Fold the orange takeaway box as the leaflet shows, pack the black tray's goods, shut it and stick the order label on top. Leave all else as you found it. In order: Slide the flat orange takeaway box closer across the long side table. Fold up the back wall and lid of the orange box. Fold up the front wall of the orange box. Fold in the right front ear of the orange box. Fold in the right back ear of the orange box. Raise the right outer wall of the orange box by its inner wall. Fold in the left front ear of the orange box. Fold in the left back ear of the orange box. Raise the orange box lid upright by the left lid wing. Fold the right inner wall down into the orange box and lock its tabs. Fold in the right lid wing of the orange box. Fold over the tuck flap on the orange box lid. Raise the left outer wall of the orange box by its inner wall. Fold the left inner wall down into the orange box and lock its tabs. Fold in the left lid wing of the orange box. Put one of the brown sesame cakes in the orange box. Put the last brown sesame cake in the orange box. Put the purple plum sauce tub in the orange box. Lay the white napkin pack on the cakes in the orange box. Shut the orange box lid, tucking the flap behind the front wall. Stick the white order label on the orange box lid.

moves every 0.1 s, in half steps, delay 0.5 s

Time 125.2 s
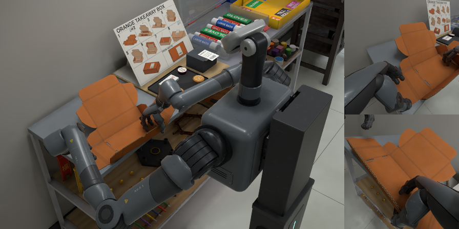C540 R478791577514598486414519547064t517510624i527582625m506598622r484581621e579733602 L418779531558581514550479416050t517486624i527420625m506420624r484420621e456745433

L505526519484514541500
L507530523481518548500
L507530523482518547500
L507532520484516541500
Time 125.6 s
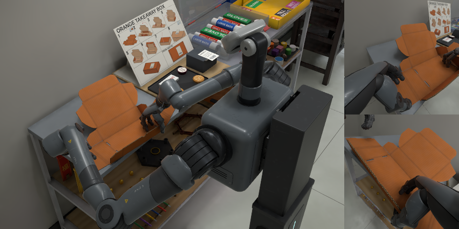C540 R478791577514598486414519547064t517510624i527582625m506599622r484581621e579733602 L418779531558580514550478416050t517486624i527420625m506420624r484420621e456745433

L506532515486514535500
L504532511491510521500
L504530505497504510500
L501522498
